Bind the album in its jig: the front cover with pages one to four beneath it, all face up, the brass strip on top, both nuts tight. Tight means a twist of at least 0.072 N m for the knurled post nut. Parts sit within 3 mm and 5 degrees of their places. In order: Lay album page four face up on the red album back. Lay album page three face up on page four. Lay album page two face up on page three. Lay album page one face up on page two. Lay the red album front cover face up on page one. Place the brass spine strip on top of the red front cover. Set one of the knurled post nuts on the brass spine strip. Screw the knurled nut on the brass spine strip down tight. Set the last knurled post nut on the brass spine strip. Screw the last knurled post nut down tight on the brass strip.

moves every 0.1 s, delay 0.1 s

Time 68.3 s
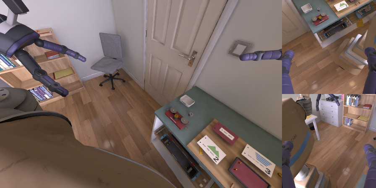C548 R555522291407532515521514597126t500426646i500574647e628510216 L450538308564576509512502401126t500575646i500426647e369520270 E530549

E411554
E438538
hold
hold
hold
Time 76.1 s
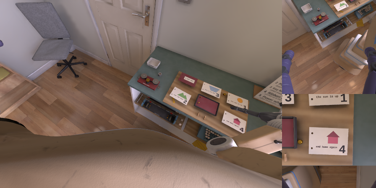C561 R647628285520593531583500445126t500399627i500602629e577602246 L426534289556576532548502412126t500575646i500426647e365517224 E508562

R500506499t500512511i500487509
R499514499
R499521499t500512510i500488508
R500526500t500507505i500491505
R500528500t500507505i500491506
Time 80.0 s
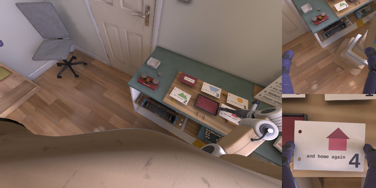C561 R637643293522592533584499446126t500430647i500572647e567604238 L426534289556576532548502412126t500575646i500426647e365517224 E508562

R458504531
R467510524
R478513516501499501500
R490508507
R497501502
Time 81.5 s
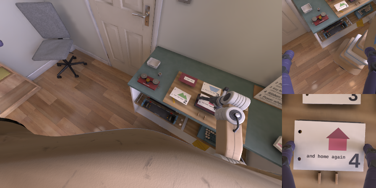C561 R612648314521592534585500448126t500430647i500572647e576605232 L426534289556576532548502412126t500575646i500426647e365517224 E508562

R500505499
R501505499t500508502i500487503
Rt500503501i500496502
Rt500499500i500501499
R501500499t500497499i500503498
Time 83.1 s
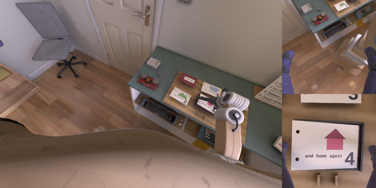C561 R613649314521592534585500448126t500418642i500581643e575605233 L426534289556576532548502412126t500575646i500426647e365517224 E508562

R504498498
R502499498
R502499498
R502499498
hold
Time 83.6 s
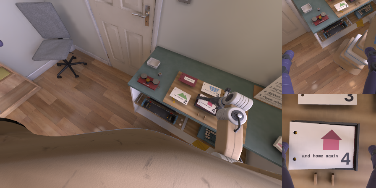C561 R615648314521592534585500448126t500418642i500581643e575605233 L426534289556576532548502412126t500575646i500426647e365517224 E508562

hold
hold
R502498499
R504498498
R508498495
R510500494
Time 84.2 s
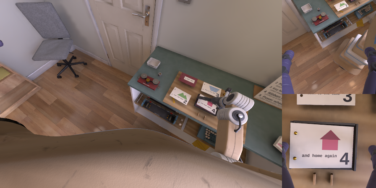C561 R615648313521592534585500448126t500418642i500581643e575605233 L426534289556576532548502412126t500575646i500426647e365517224 E508562

R507502495
R503503497
R501505498
R501506499
R501506499
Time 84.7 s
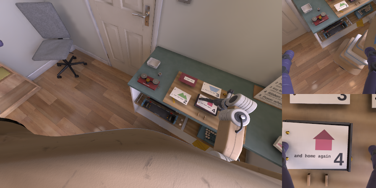C561 R618649312521592534585500448126t500418642i500581643e572605234 L426534289556576532548502412126t500575646i500426647e365517224 E508562

R501505499
hold
R500498499
R499491500
R498486501
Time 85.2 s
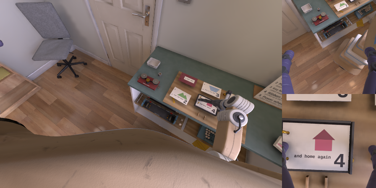C561 R618652311521592534585500448126t500418642i500581643e572605234 L426534289556576532548502412126t500575646i500426647e365517224 E508562

R499489501
hold
hold
hold
R503491504501500499500
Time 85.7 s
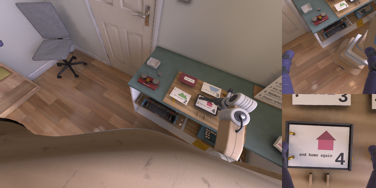C561 R617648312521592534585500448126t500418642i500581643e574605234 L426534289556576532548502412126t500575646i500426647e365517224 E508562

R506484511502500499500
R511485523503499498500
R515490534505499497500
R517495539505499497500e511494528
R518498541505499497500e511492529
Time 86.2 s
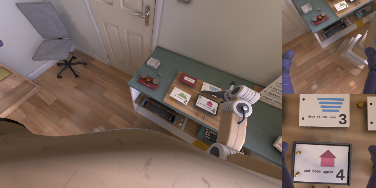C561 R622642324524589539586500449126t500418642i500581643e577604241 L426534289556576532548502412126t500575646i500426647e365517224 E508562

R517504540506499497500e509490529
R515509536506499497500
R511514524505499498500
R506516512503499498500
R502511505502500499500
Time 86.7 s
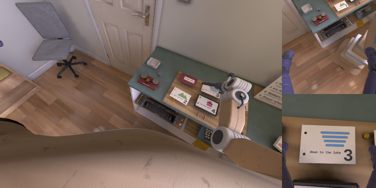C562 R630647342527584546587500450126t500418642i500581643e582599254 L426534289556576532548502412126t500575646i500426647e365517224 E508562

hold
R500500499
hold
R501501499
R501507499
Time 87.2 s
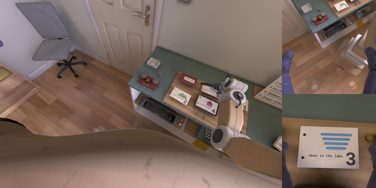C561 R630649343527584547587500450126t500418642i500581643e582599256 L426534289556576532548502412126t500575646i500426647e365517224 E508562

R501512500501499500500
R501513500
R501511499t500508504i500494503
R501506499i500488504
R500502499
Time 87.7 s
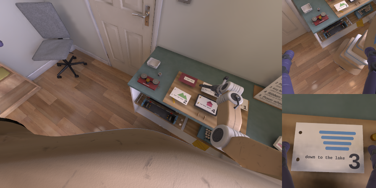C561 R631656343527584548587500451126t500423644i500578644e582598256 L426534289556576532548502412126t500575646i500426647e365517224 E508562

hold
hold
Ri500493502
Rt500505502i500486504
Rt500509503i500480505
Rt500510503i500482504
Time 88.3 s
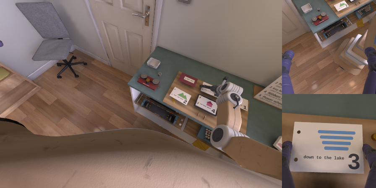C561 R631656343527583548587500451126t500425646i500568647e582598256 L426534289556576532548502412126t500575646i500426647e365517224 E508562

Rt500513504i500481502
R501499499t500513504
R501496499
R500488498i500482503
R498480496
R492473487500501500500
R485472478
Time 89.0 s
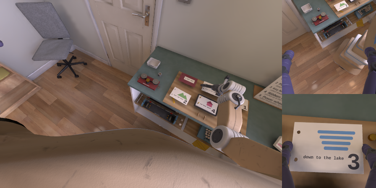C562 R630651342527583548587500451125t500426646i500567646e581599255 L426534289556576532548502412126t500575646i500426647e365517224 E508562

R479479471500501500500
R475489465500502500500
R474498463e496509458
R475504464499502500500e499506458
R481509471e499503468
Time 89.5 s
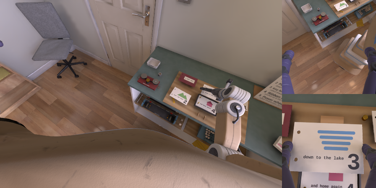C561 R620643329528583548586500449125t500426646i500567646e576604238 L426534289556576532548502412126t500575646i500426647e365517224 E508562

R488512482e496501479
R494508491e497501489
Re498500497
R501500499
hold
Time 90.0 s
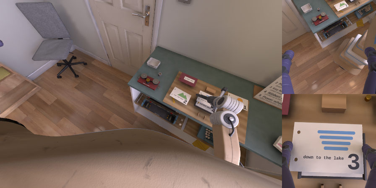C561 R612647319529583547585500447125t500426646i500567646e575605228 L426534289556576532548502412126t500575646i500426647e365517224 E508562

hold
R501499495
R502500490
R502501488
R502502489
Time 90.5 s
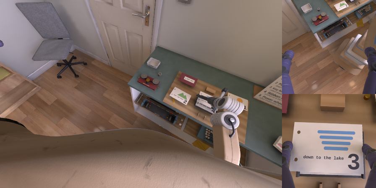C561 R613647317529584546585500448125t500426646i500567646e574605227 L426534289556576532548502412126t500575646i500426647e365517224 E508562

R502502493501499500500
R502503496
R501503498
R500504499
R501504499
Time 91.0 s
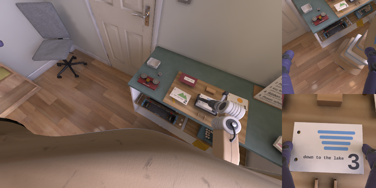C561 R613649314529583547586500448125t500426646i500567646e571605224 L426534289556576532548502412126t500575646i500426647e365517224 E508562

R501504499t500510503i500487503
Rt500503501i500496501
R501499500t500499500i500501500
Rt500497499i500503500
Rt500495498i500504501
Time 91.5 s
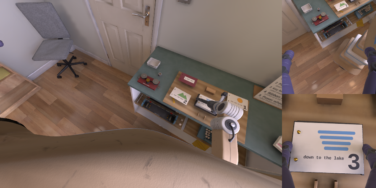C561 R613651314529583547586500448126t500424645i500569646e570605224 L426534289556576532548502412126t500575646i500426647e365517224 E508562

Rt500490494i500513496
Rt500495497i500510496
Rt500499499
hold
hold
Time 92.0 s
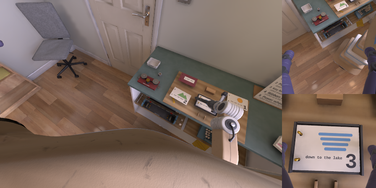C561 R613650314529583547586500448126t500417641i500580643e570605224 L426534289556576532548502412126t500575646i500426647e365517224 E508562

R497489501499501501500
R490479504t500501500
R476478511499501501500e542497505
R464484515498501502500e559492517
R459492516497502502500e555487532
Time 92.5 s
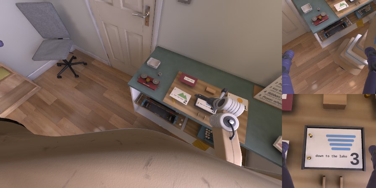C561 R608644317529584546585500447126t500419642i500581642e580605225 L426534289556576532548502412126t500575646i500426647e365517224 E508562

R456497517497502502500e539485544
R456499517497502502500e518487547
R454500518497502503500e501490545
R456502517497502502500e485495538
R459507516498502502500e474499529
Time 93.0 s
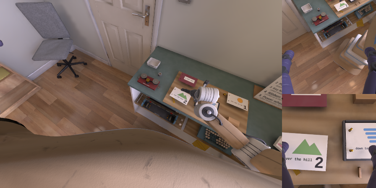C561 R585643326528587541583500444126t500419642i500581642e597597247 L426534289556576532548502412126t500575646i500426647e365517224 E508562

R470513512498502502500
R483517506
R493511501
hold
R501499499
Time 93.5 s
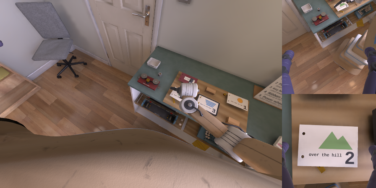C561 R571649331528589537581499441126t500419642i500581642e586598254 L426534289556576532548502412126t500575646i500426647e365517224 E508562

hold
R501500499
R501506499
R501512499
R501513500
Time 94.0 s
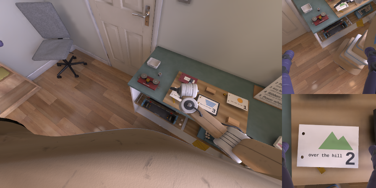C561 R571650332527589537581500442126t500419642i500581642e584599253 L426534289556576532548502412126t500575646i500426647e365517224 E508562

R501511499t500505503i500494503
R501506499t500511504i500488504
R501502499t500511504
Rt500502502i500498502
Rt500503503i500493504
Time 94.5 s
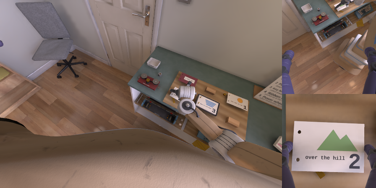C561 R572656332527589537581500442126t500428645i500572646e580601251 L426534289556576532548502412126t500575646i500426647e365517224 E508562

Rt500508503i500485505
Rt500512503i500481505
hold
Rt500512503i500482504
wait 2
R501495499
R503484498
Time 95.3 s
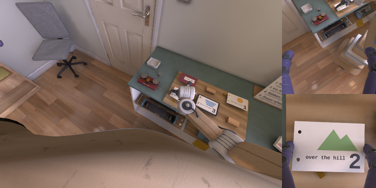C561 R571656332527589537581500442126t500429647i500571647e580601251 L426534289556576532548502412126t500575646i500426647e365517224 E508562

R508474496
R522471489500499501500
R536474482500498501500
R545483477500497500500
R549492475500497500500
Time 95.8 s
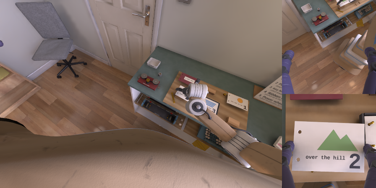C562 R580644327526589538582501443126t500429647i500571647e593598249 L426534289556576532548502412126t500575646i500426647e365517224 E508562

R551499475500498500500
R549503477500498499500
R541509480
R529514485500499499500
R516512491
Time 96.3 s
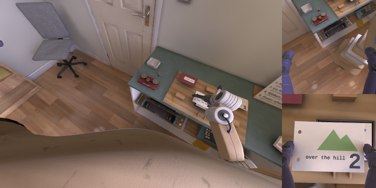C561 R604644316523589540585501447125t500429647i500571647e581604230 L426534289556576532548502412126t500575646i500426647e365517224 E508562

R505505496
hold
hold
R505500501
R509501502499501500500
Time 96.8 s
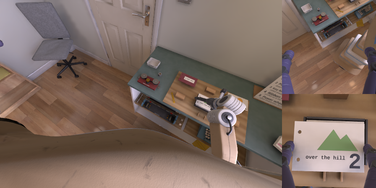C561 R608647313524589540585501448125t500429647i500571647e574605229 L426534289556576532548502412126t500575646i500426647e365517224 E508562

R510501501
R509502501
R506502501
R504502500
R501503499
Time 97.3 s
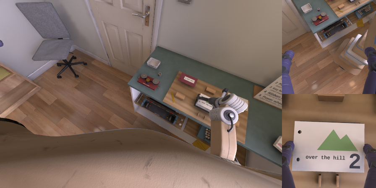C561 R612648314524589538585500447125t500429647i500571647e572605232 L426534289556576532548502412126t500575646i500426647e365517224 E508562

R501504499
R501504499
R501504499t500509503i500487504
Rt500503501i500496501
R501499499t500499500i500501500
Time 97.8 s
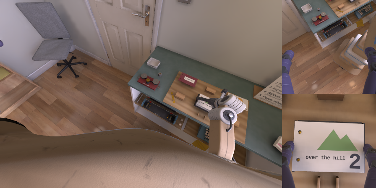C561 R613650315524589538585500447126t500429647i500571647e570605233 L426534289556576532548502412126t500575646i500426647e365517224 E508562

Rt500497499i500503499
Rt500495498i500504498
Rt500491496i500508496
Rt500493496
hold
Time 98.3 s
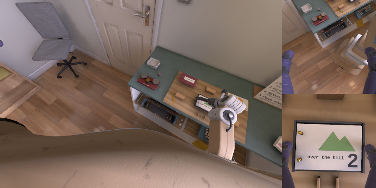C561 R613650315524589538585500447126t500422645i500576645e570605233 L426534289556576532548502412126t500575646i500426647e365517224 E508562

Rt500499499i500502499
hold
hold
R507487500
R517476501501499499500
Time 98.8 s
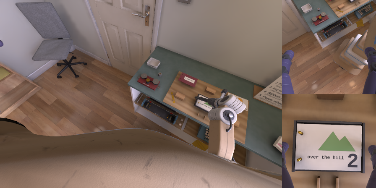C561 R613650314524589538585500447126t500418642i500581643e570605233 L426534289556576532548502412126t500575646i500426647e365517224 E508562

R534478503502498499500
R549486504503498499500
R555494504502499499500
R558498504502499498500
R558500504503499498500
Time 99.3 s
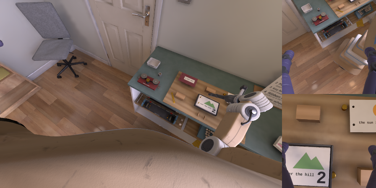C561 R632642316525587542586500449126t500418642i500581643e570603246 L426534289556576532548502412126t500575646i500426647e365517224 E508562

R557500504503499498500
R556502504503499498500
R555506504502499498500e541485516
R541514503502499498500e535488507
R526519500
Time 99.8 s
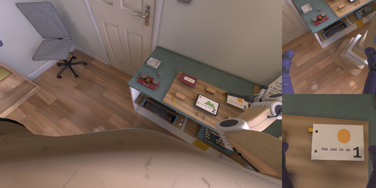C561 R664644319526585547587500451126t500418642i500581643e586595262 L426534289556576532548502412126t500575646i500426647e364517224 E508562

R512513500
R503504499501500499500
hold
hold
R501506499
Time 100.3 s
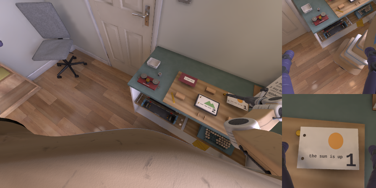C561 R668649320526583548588500452126t500418642i500581643e592593262 L426534289556576532548502412126t500575646i500426647e364517224 E508562

R501513499
R500514498
R499510498t500508504i500494503
R500506499t500513504i500488504
R500502499t500507503i500499501
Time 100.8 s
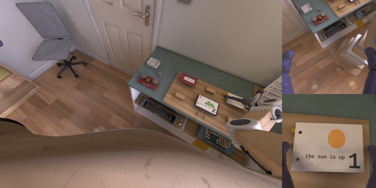C561 R668655320526583548588500452126t500423644i500578644e593593262 L426534289556576532548502412126t500575646i500426647e364517224 E508562

Rt500502502i500494503
R500499499t500506503i500488504
Rt500511504i500481506
Rt500512503i500483505
Rt500513502i500482505
hold
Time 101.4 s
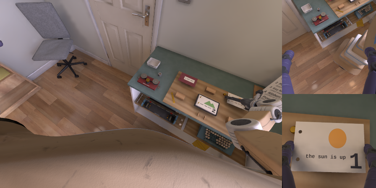C561 R668656320526583548588500452126t500429647i500572647e594592261 L426534289556576532548502412126t500575646i500426647e364517224 E508562

hold
R500498499t500511503
R500495499
R498485499
R492475499
